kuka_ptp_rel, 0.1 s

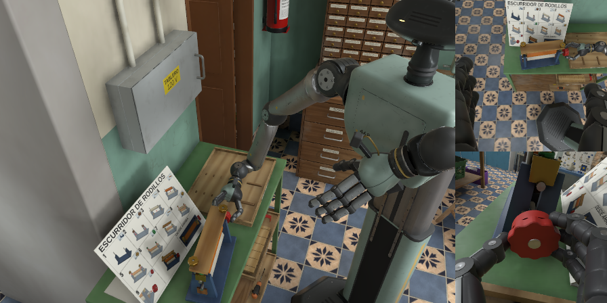R joints 10 50 -89 44 72 44 161, 416 -389 72, 73 66 -16, 68 -67 30, 52, tips 0 -32 144, 23 29 146, 0 38 147, -23 28 146. L joints 103 62 -54 142 -71 17 -143, 415 88 621, 40 -62 -68, -85 -53 -2, 126, tips 0 76 145, 23 -74 147, 0 -74 147, -23 -74 147. Torso joints 941. Base. Camera 890 467 1195, -39 -67 -63, -85 53 -3

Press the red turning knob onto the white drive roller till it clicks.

R: PTP_REL {A1 0.06, A2 0.21, A3 0.28, A4 0.77, A5 -0.83, A6 0.00, A7 -0.82}
R: GRIP(37.1)
